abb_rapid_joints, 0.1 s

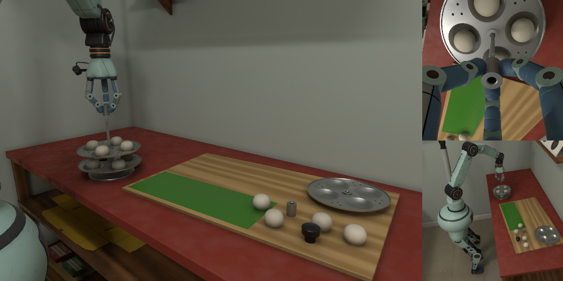R joints -35 28 93 -4 55 42, 432 300 215, 0 -1 -100, 100 -9 0, 16, tips 0 -16 146, 13 8 146, -14 8 146. Torso joints 312. Base. Camera -65 -572 362, 72 64 -26, 66 -75 -1
MoveAbsJ [-35.1,28.4,92.9,-4.1,55.1,42.3], vmax, fine, tool0;
g_MoveTo 15.8;
Set_thumb [0.0,-16.2,146.2];
Set_index [13.0,8.0,146.1];
Set_middle [-14.1,8.0,146.4];
Set_torso [311.7];
Set_base [0.0,0.0,0.0];

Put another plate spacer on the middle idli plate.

MoveAbsJ [-35.2,29.6,93.3,-4.6,53.9,42.8], vmax, fine, tool0;
g_MoveTo 1.4;
Set_thumb [0.0,-1.4,138.5];
Set_index [-4.5,-2.2,135.3];
Set_middle [4.1,-3.8,134.5];
